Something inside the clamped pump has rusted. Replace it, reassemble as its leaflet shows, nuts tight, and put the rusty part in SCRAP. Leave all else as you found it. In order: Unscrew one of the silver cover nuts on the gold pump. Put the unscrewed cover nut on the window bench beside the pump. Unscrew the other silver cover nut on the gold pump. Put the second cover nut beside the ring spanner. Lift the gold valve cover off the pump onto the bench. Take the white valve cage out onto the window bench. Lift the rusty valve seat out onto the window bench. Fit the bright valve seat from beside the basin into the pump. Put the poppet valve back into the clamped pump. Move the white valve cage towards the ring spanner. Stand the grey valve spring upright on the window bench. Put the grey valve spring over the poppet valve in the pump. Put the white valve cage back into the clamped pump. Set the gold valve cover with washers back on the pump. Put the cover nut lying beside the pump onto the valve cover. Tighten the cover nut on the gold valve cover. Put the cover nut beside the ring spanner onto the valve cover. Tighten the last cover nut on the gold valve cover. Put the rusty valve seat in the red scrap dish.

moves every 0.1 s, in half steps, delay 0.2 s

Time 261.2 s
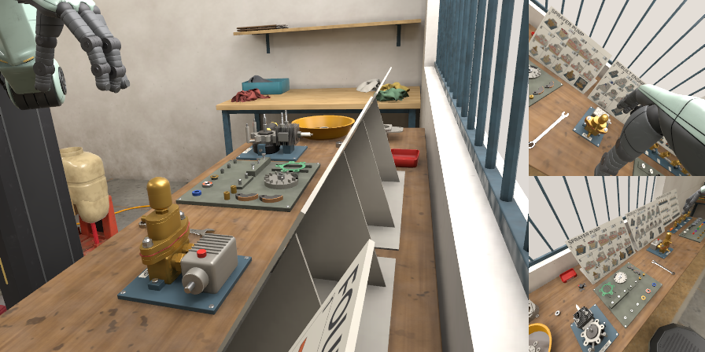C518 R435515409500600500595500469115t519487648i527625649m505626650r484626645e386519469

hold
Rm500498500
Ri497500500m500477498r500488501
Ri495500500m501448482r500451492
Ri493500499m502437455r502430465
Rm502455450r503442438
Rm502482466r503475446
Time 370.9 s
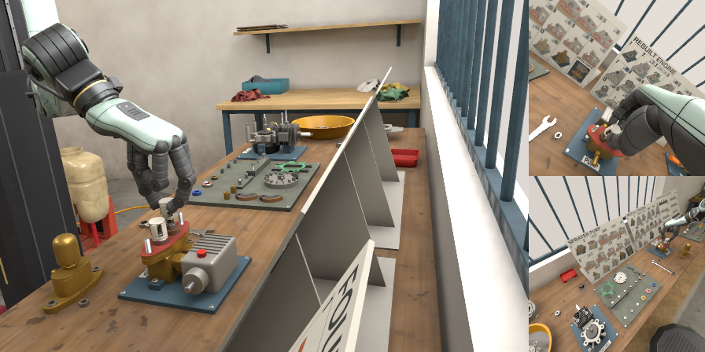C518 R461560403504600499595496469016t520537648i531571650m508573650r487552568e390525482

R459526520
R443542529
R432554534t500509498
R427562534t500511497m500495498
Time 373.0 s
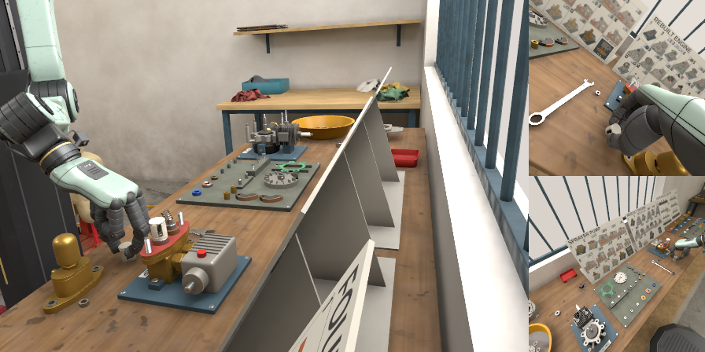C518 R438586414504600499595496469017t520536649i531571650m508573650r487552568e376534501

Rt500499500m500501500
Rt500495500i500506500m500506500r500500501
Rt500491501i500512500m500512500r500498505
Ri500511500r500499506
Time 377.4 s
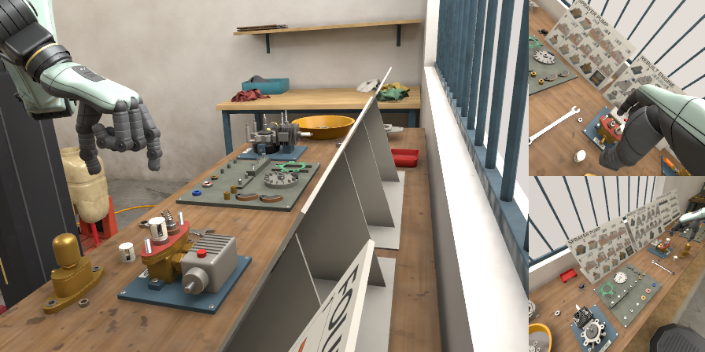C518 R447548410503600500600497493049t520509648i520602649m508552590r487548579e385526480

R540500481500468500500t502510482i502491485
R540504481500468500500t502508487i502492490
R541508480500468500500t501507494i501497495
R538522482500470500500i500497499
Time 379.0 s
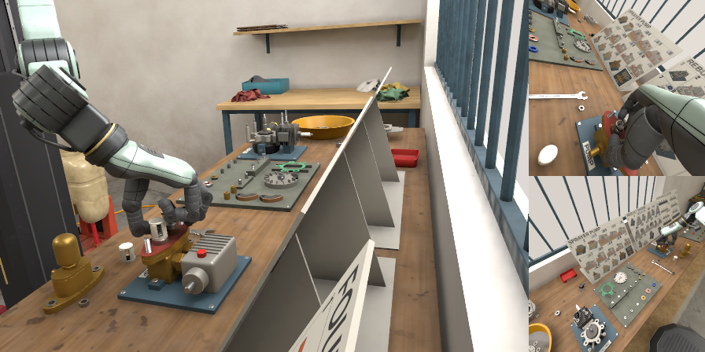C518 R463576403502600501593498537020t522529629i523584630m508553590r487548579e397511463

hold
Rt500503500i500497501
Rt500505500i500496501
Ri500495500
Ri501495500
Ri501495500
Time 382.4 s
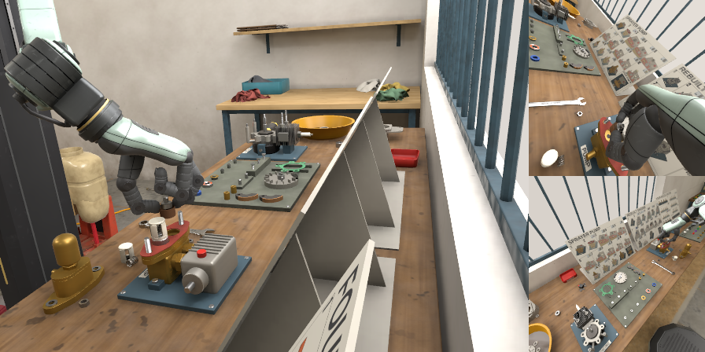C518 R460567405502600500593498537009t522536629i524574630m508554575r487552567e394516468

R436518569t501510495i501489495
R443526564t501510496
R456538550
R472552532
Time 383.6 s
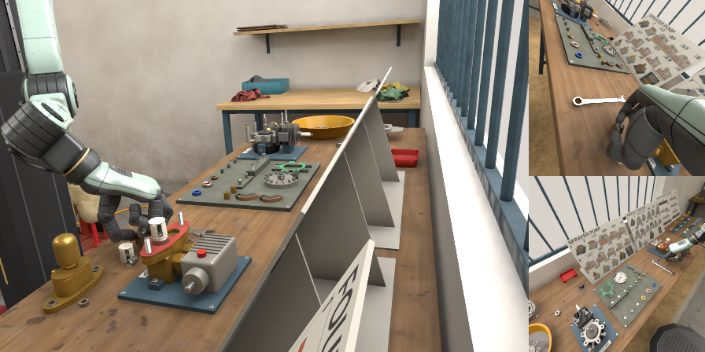C518 R442590425502600501593498537008t522536629i524573631m508554575r487552567e382529488

hold
hold
Rt501508496i502492496
Rt500503499i500497499
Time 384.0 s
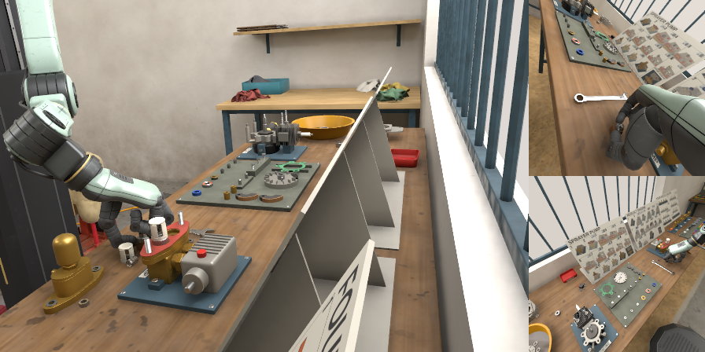C518 R442592425502600501593498537008t522536629i524573631m508554575r487552567e382529488

Rt500499500i500501500
hold
Rt500498500i500501500
Ri500502500
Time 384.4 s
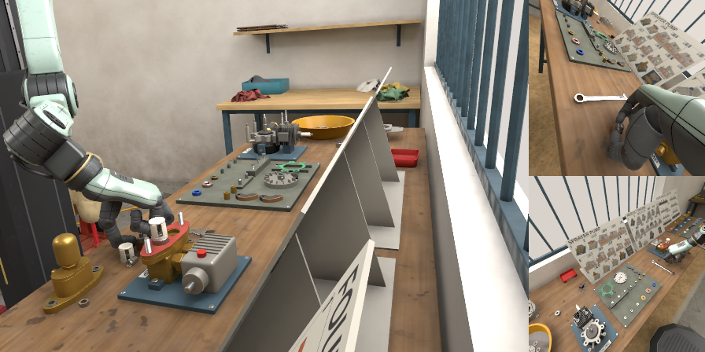C518 R442592425502600501593498537010t522535629i524574631m508554575r487552567e382529488

Rt500497500i499504500
Rt500494501i499508500m500499504r500498504
Rt500494500i499508500m500498508r500497507
Rt500497500m500499510r500497508
Rt500500499m500499508r500499507
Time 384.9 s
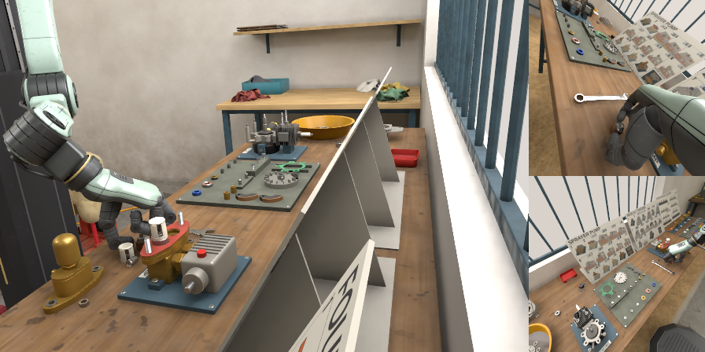C518 R442592425502600501593498537019t522529629i523582631m508553579r487550571e382529488

Rm500500506r500499505
Rr500500503
Rr500500502
hold
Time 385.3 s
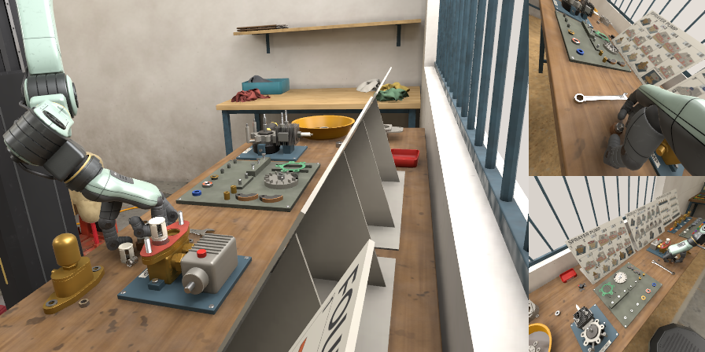C518 R442592425502600501593498537020t522529629i523584631m508552589r487549579e382529488

Rm500500501
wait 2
R501498502
R501482502
R500462500
R500448500
R501440502
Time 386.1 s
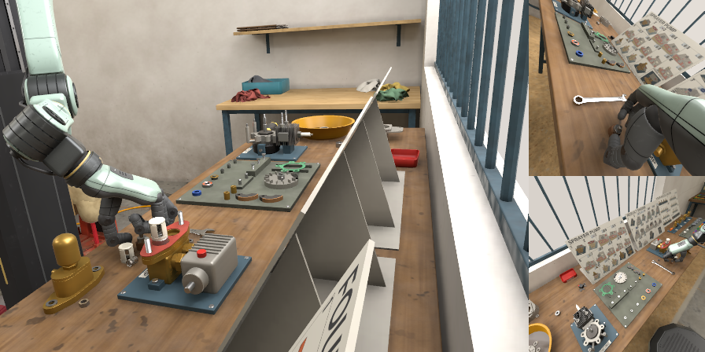C518 R442587425502600501593498537020t522529629i523584631m508552590r487549579e382529488

R510448513
R522460530
R539472555
R557478576
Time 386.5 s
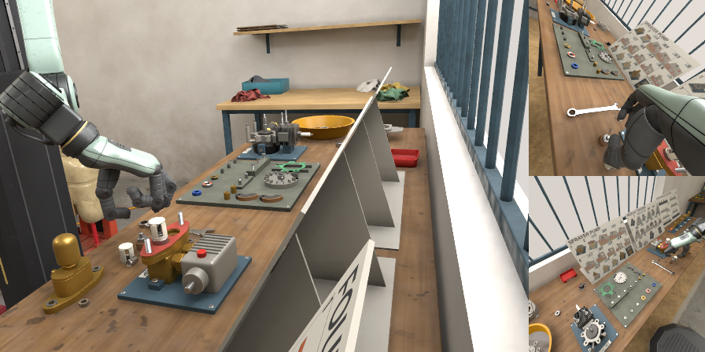C518 R444576428502600501593498537020t522529629i523584631m508552590r487549579e382530490

R563482584
R563484586
R562486584
R564486581
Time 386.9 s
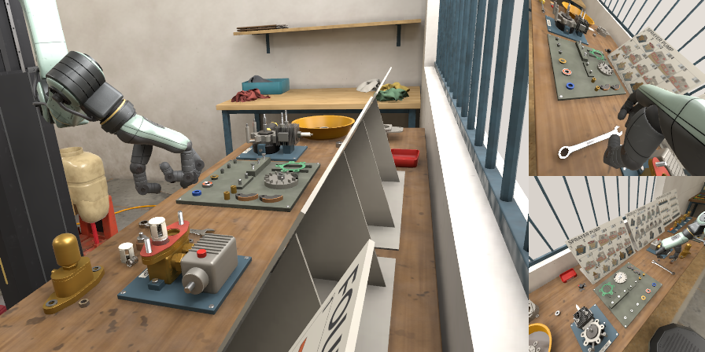C518 R458572446501600500593498537020t522529629i523584631m508552590r487549579e384533499

R562486584
R563484586
R563484586
R563484584
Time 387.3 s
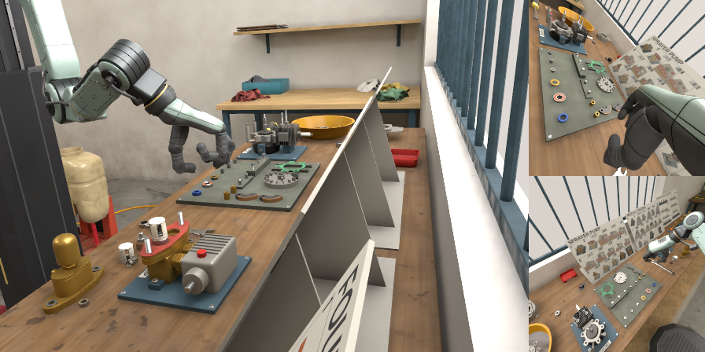C518 R472568465501600500593499537020t522529629i523584631m508552590r487549579e385534506

R562486582
R564484583
R564484583
R563484584
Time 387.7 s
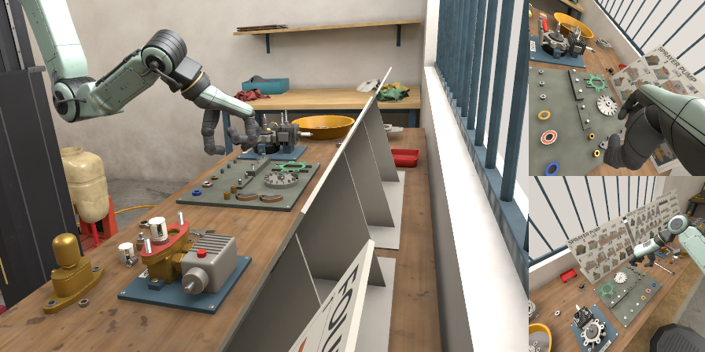C518 R486565483501600500593498537020t522529629i523584631m508552590r487549579e389534510

R563486584
R563484584
R564484583
R564484583
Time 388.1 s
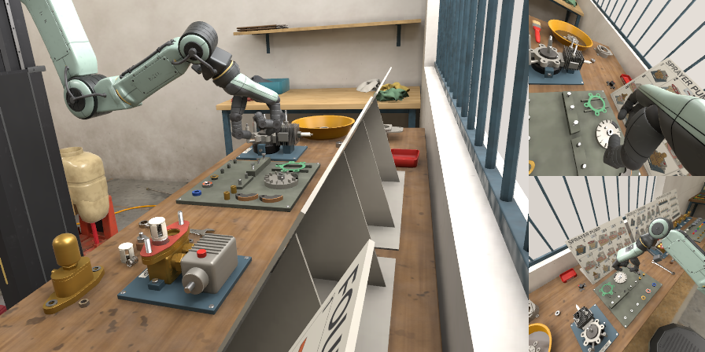C518 R500561502502600501593498537020t522529629i523584631m508552590r487549579e396532513

R564484583
R563484584
R563484584
R564484583
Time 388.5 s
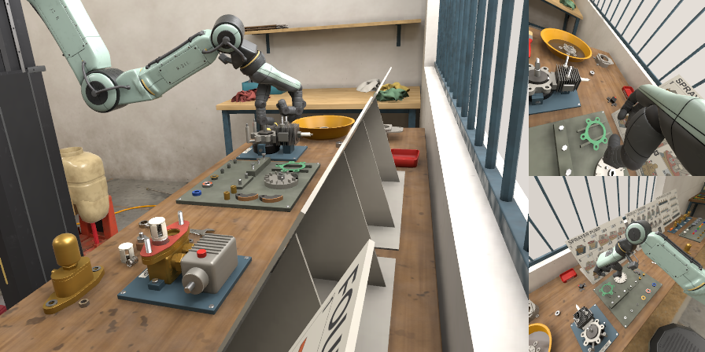C518 R514558521501600501593498537020t522529629i523584631m508552590r487549579e406529517

R564484583
R564484583
R564484583
R562484582
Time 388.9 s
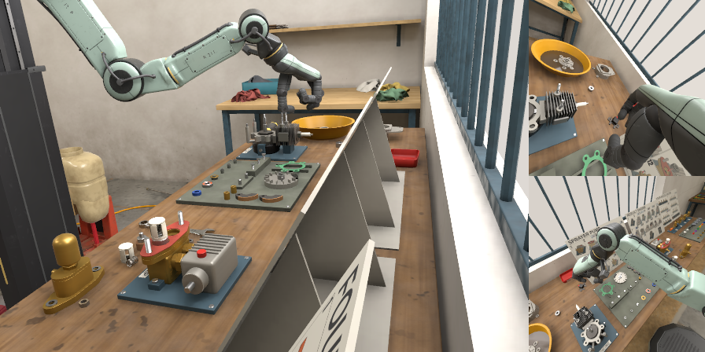C518 R528555540501600501593498537020t522529629i523584631m508552590r487549579e419523524

R562484582
R564484583
R564484583
R564484581
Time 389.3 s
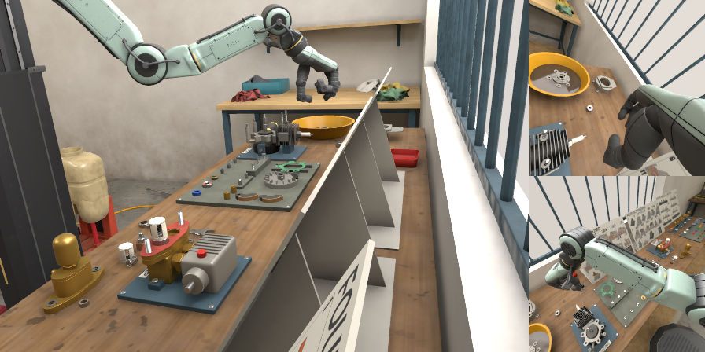C518 R542551559501600501593498537020t522529629i523584631m508552590r487549579e432514532

R559488577
R554496568
R537510545
R518522521
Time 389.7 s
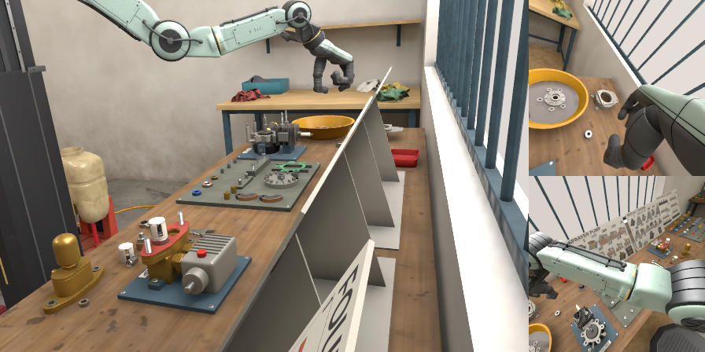C518 R555549576501600501593499537020t522529629i523584631m508552590r487549579e444500541

R506518504
hold
hold
hold
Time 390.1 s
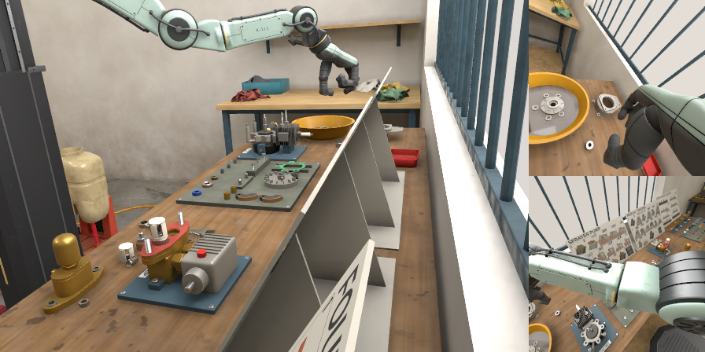C518 R557552580502600501593498537020t522529629i523584631m508552590r487549579e446497543

hold
hold
R501500497
hold
hold
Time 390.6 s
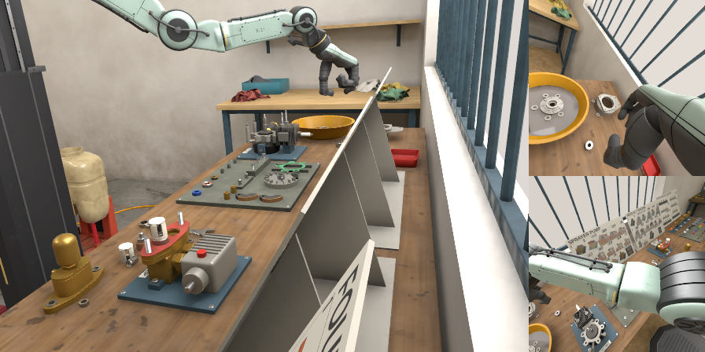C518 R557552579502600501593498537020t522529629i523584631m508552590r487549579e446497543

hold
R500504500
R500514500e500514500
R499528498e500530500
R499540498e500540500
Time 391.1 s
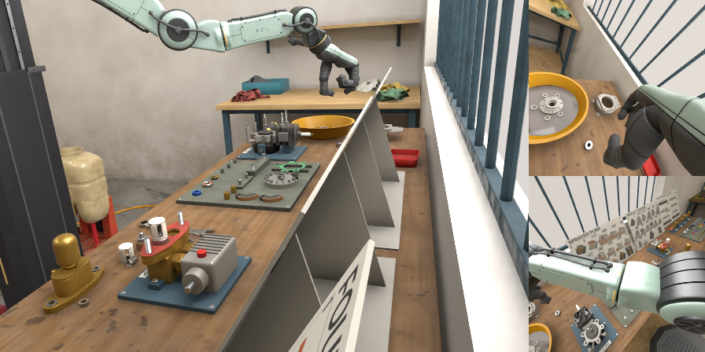C518 R557553579502600501593498537020t522529629i523584631m508552590r487549579e446498543

R500550500e500540500
R500546500e500540500
R500542500e500540500
R500540500e500540500
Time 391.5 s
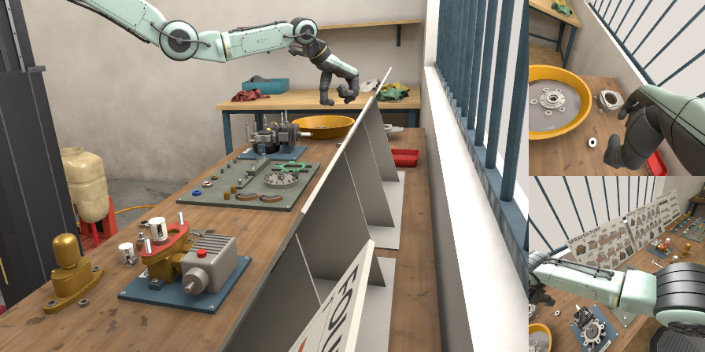C518 R557563579502600501593498537020t522529629i523584631m508552590r487549579e446507543

R500538500e500540500
R500538500e500540500
R500540500e500540500
R500540500e500540500
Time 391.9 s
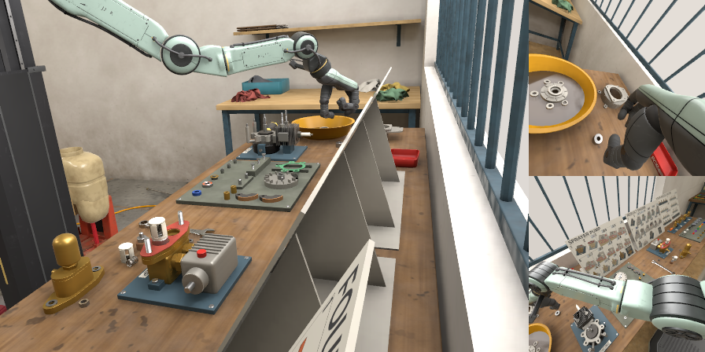C518 R557572579502600501593498537020t522529629i523584631m508552590r487549579e446516543

R500538500e500542500
R500532500e500542500
R499522498e500536500
hold
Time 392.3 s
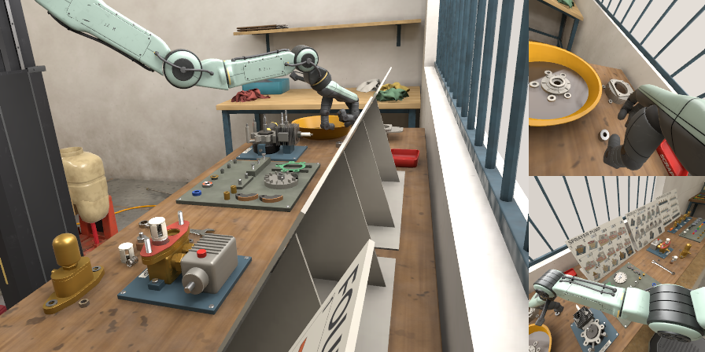C518 R557581579502600501593498537020t522529629i523584631m508552590r487549579e446525543

R500500500
hold
hold
hold
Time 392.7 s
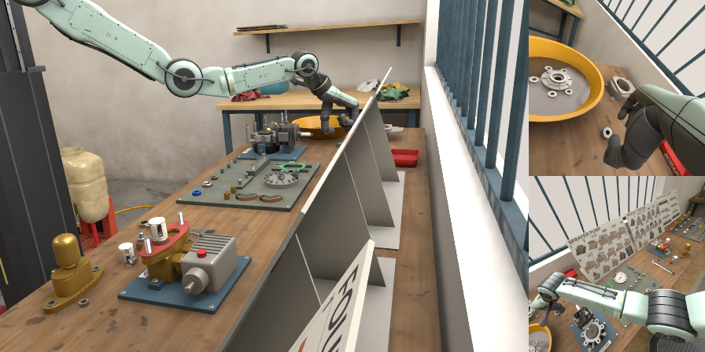C518 R557582579502600501593498537020t522529629i523584631m508552590r487549579e446527543

R499518503
R501532506
R501534506
R502528504
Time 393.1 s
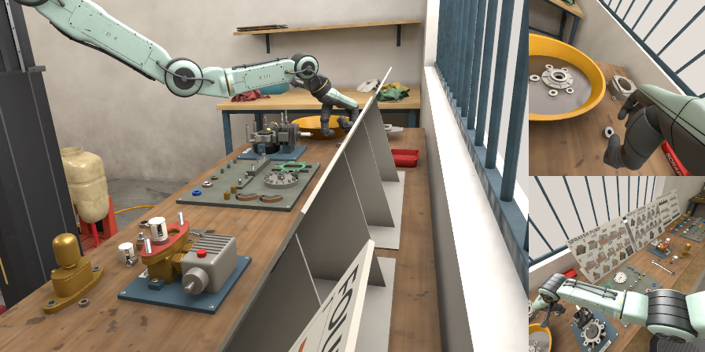C518 R557586580502600501593498537020t522529629i523584631m508552590r487549579e446527543

R500526500
R500522500
R500512500
R500502500
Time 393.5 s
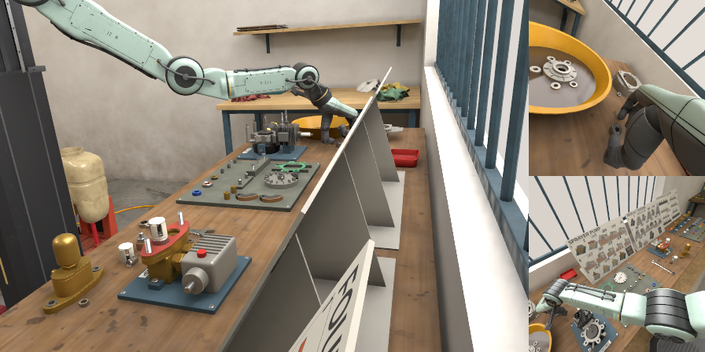C518 R557592580502600501593498537020t522529629i523584631m508552590r487549579e447526543

hold
hold
Rt500503500i500496500
Rt500505500i501495500
Ri501495500
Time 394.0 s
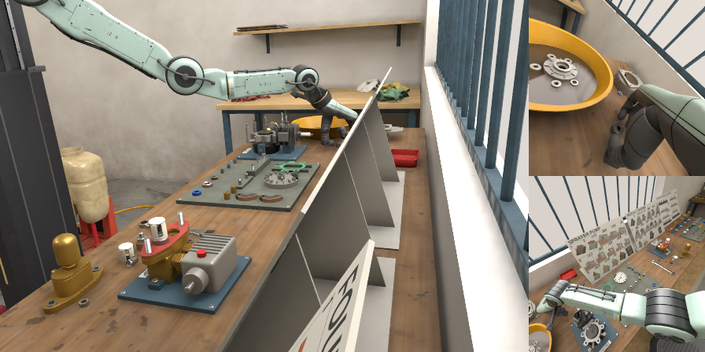C518 R557592580502600501593498537020t522529629i523584631m508552590r487549579e447526543

Ri501495500
Ri500495500
Rt500502500i500495500
Rt500503500i500495500
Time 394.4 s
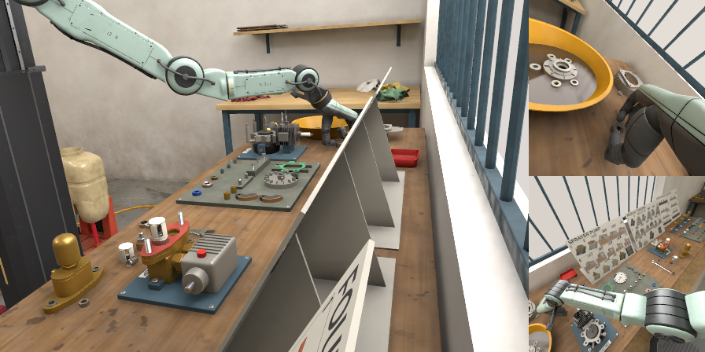C518 R557592580502600501593498537012t522534629i524577631m508552590r487549579e447526543

Rt500504500i500499500
Rt500501499i500498498m500500499
Rt500504498i501495497m500500497r500500497
Rt501507497i502491496m500499496r500500496
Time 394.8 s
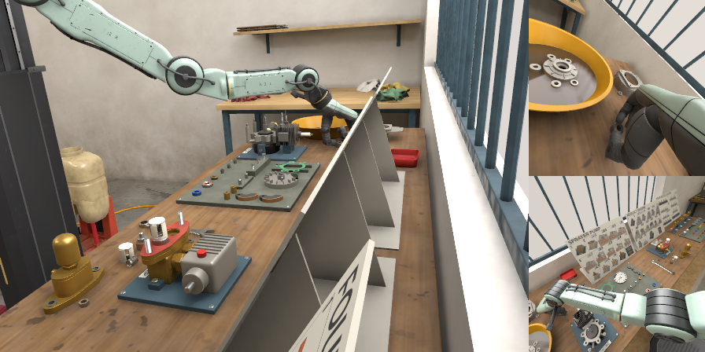C518 R557592580502600501593498537008t522536629i524574631m508552590r487549579e447526543

Rt501507497m500500496
Rt501509497i501491497m500500496r500500497
Rm500500496r500500497
Rm500500496r500500497
